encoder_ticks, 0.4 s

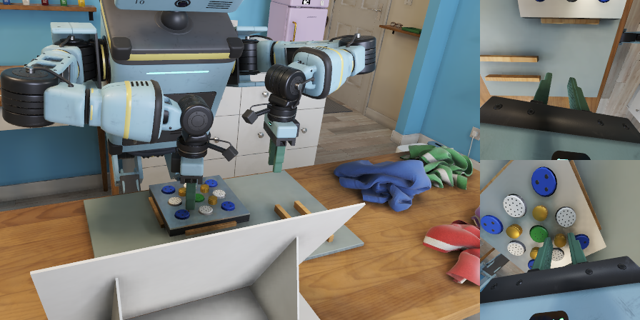R joints 123 22 -97 106 -89 84 -167, 456 -52 51, 0 -1 -100, 95 -32 0, 29. L joints 136 42 -102 118 99 -83 -27, 444 170 108, 1 0 -100, -98 21 -1, 30. Torso joints 353. Base. Camera 1213 -309 557, -80 40 -44, 41 91 8
3453,2299,942,3254,1031,3003,144,29,3596,2531,888,3396,3169,1098,1735,30,353,0,0,2048

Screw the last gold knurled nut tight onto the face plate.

3454,2299,941,3253,1034,3002,358,10,3596,2531,888,3396,3169,1098,1736,30,353,0,0,2048
